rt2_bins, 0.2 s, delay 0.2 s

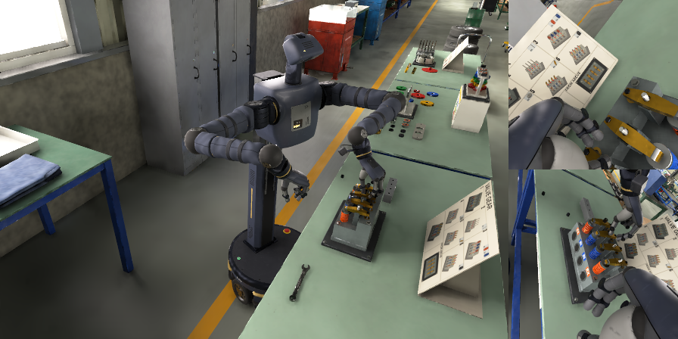R 450 -366 1088, 0 0 -100, 24 97 0, 24, tips 15 27 124, 23 66 126, 7 66 126, -10 40 66, -21 39 59. L 547 -51 1030, 0 0 -100, -100 2 0, 20, tips 20 -32 124, 24 -66 126, 6 -67 125, -10 -40 66, -21 -39 59. Base. Camera 1141 -1124 1823, -65 55 -53, 63 78 3

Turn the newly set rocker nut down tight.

0 128 128 128 128 128 128 193 128 128 128 128 128 128 128 128 128 128 128 128 128 128 128 130 133 128 128 128 128 181 126 128 128 128 128 128 128 128 128 128 128 128 128 128 128 128 128 128
